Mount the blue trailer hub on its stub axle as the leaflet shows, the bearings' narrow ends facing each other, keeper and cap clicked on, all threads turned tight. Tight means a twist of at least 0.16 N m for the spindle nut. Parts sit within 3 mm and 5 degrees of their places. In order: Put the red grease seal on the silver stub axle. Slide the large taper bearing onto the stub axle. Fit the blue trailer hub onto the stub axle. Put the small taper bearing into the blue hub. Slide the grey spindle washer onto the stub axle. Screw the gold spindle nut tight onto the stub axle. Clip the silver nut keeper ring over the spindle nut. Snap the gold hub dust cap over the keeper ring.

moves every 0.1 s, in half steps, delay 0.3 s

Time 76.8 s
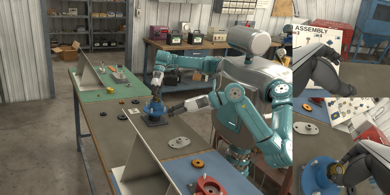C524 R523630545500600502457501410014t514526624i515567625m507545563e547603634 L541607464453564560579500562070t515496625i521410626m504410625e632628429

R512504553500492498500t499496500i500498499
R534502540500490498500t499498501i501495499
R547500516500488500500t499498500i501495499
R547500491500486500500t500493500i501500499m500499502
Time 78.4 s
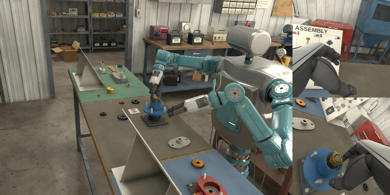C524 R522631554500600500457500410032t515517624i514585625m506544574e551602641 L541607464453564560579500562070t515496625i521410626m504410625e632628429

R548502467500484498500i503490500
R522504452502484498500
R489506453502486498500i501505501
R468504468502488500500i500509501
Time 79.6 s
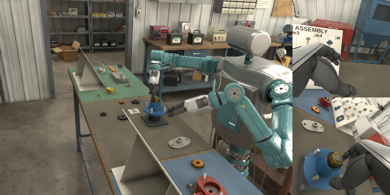C524 R520631554500600500478500402033t515517624i515587626m506544574e550603640 L541607464453564560579500562070t515496625i521410626m504410625e632628429

R552502468502484498500i503489499
R522502454500486500500i501501500
R491504453500486500500i500505501
R470504466500488500500i499509502
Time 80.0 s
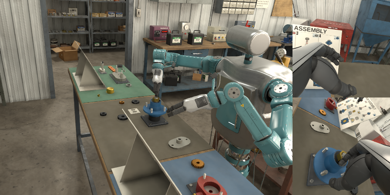C524 R527630557500600500484500401025t515517624i515569624m506544574e553603645 L541607465453564560579500561070t515496625i521410626m504410625e632628429

R455502482500490500500i498512502
R444502505500492502500i498514502
R453502527500492500500i498504500e500494502
R478500540500492500500i498499500
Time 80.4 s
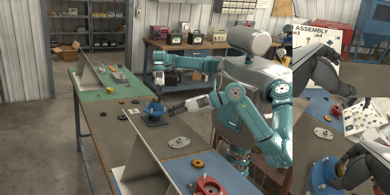C524 R527631549501600500494500400025t515517624i518571625m506544574e549604638 L542607464452564560579500562070t515496625i521410626m504410625e632628429

R502500543500492502500i498495499
R520500534502490502500i500491499
R539500520502488500500i502487500
R553500498502484498500i503486500
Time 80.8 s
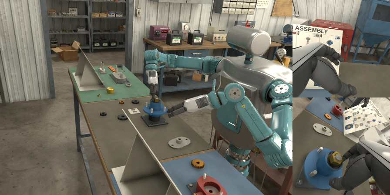C524 R519631553500600499500499400033t515517624i513587626m506544574e548604637 L541607464453564560579500562070t515496625i521410626m504410625e632628429

R555502471502482498500i502494500
R523504456502486500500i501502501
R494506454502488500500i500506501
R471504464500488500500i499510501
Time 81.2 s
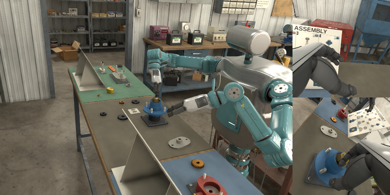C524 R525630557500600500507500400025t515517624i515569624m506544574e551604641 L541607465453564560579500561070t515496625i521410626m504410625e632628429

R454502478500490500500i498513501
R444502498500492502500i498511501
R454502523500492500500i497502500
R466500522500492502500i498498500
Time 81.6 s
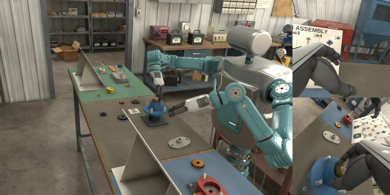C524 R525631549500600500517500401027t515517624i518575625m506544574e547605634 L542607464452564560579500562070t515496625i521410626m504410625e632628429

R471500498500492502500i498494500
R488500474500490500500i500492500
R518500461500490500500i501495500e492496475
R540500468500490502500e495496489
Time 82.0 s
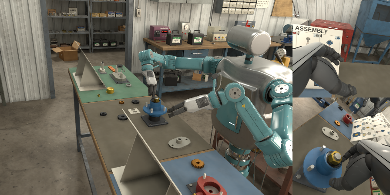C524 R516631551500600500523500403032t515517624i514583625m506544574e546605630 L541607464453564560579500562070t515496625i521410626m504410625e632628429

R546500485500490502500e501500504
R535500500500492500500
hold
hold
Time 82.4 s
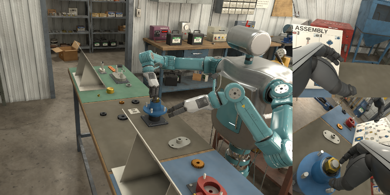C524 R520631545500600500530500405029t515517624i515577625m506544574e544604625 L541607464453564560579500562070t515496625i521410626m504410625e632628429

hold
R500500500500476500500t500502500i500498500
R500500500500454500500t500504500i501494500
R500500498500464498500t500501500i500498500
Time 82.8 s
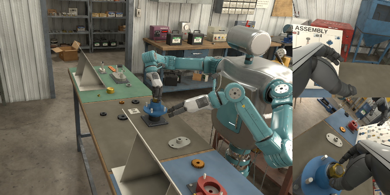C524 R523631545500600500532500405028t515517624i515577625m506544574e544604626 L541607464453564560579500562070t515496625i521410626m504410625e632628429

Rt500504500i500495500
R500500502500498500500t500504500i500495500
Rt500504500i500494500
Rt500504500i500494500
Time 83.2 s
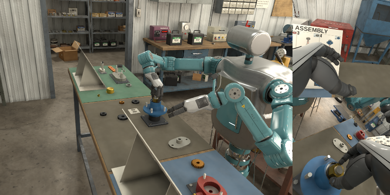C524 R523631545501600500552500414024t515519624i515574626m506544574e543605621 L541607464453564560579500562070t515496625i521410626m504410625e632628429

Rt500504500i500494500
Rt500502500i500497499
Rt501515496i502484495m500500498
Rt502528491i504472489m500500497
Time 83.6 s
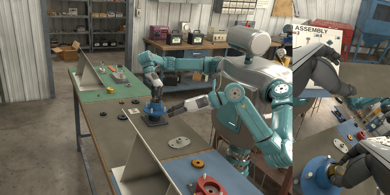C524 R523631545500600500552500415017t515523624i515568626m506544574e543605621 L541607464453564560579500562070t515496625i521410626m504410625e632628429

R500500500500504500500t503535486i505466484
R500500500500520500500i506467485m500500497
R500500498500538500500t504535486i507466484m500500497
R500500500500554500500m500500497
R500500500500564500500i505466484m500500497e515492550
R498500500500568500500
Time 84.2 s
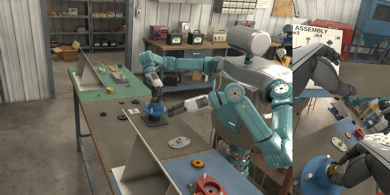C524 R523631545500600500544500410014t514526624i517566625m506544570e543605622 L541607464453564560579500562070t515496625i521410626m504410625e632628429

R498500500500564500500m500500497
R500500500500540500500
Rm500500497
R500500500500502500500
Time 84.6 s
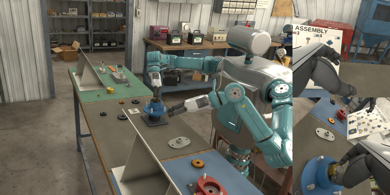C524 R523631545500600500500500400014t515526624i516566625m506544567e546604631 L541607464453564560579500562070t515496625i521410626m504410625e632628429

hold
Rm500501499
R500500500500514500500
R500500500500540500500
R500500500500558500500
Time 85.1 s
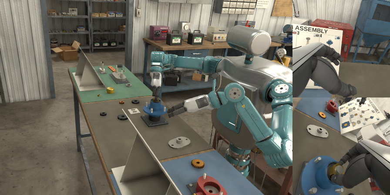C524 R523631545500600500488500401014t514526624i516566625m506544563e547603634 L541607464453564560579500562070t515496625i521410626m504410625e632628429

R500500500500564500500
R498500500500566500500
R498500500500568500500t509534486
R498500500500570500500e489484480
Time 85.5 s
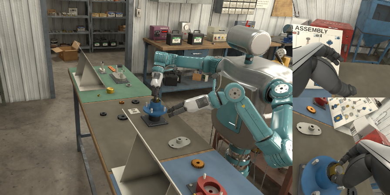C524 R523631545500600500466500406014t514526624i516566625m506545563e548602635 L541607464453564560579500562070t515496625i521410626m504410625e632628429

R498500500500570500500
R498498502500554500500
R498498502500530500500t514535486
hold
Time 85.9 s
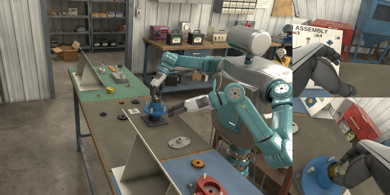C524 R523631545500600500426500432014t510526624i517565625m506545563e546600633 L541607464453564560579500562070t515496625i521410626m504410625e632628429

hold
Rt517535486i503467485
Rt514527491i502473489
Rt505510498i500491497
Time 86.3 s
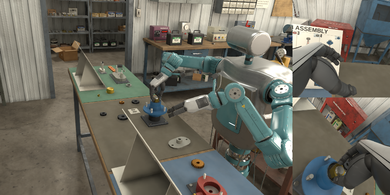C524 R523631545500600500412500452014t508526624i518565625m506545563e545599629 L541607464453564560579500562070t515496625i521410626m504410625e632628429

Rt500499500i501500500
Ri503501500
Rt500499500i501501500
Rt500498500i501501500
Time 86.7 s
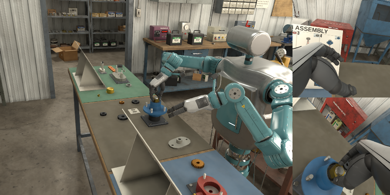C524 R523631545500600500412500452016t508524624i516566625m506545563e545599629 L541607464453564560579500562070t515496625i521410626m504410625e632628429

Rt501494500i500505500m500500502
Rt504493500i498509500m500499506
Rt505496501m500498507
Rt505499501i498502500m500499507
Rm500500505
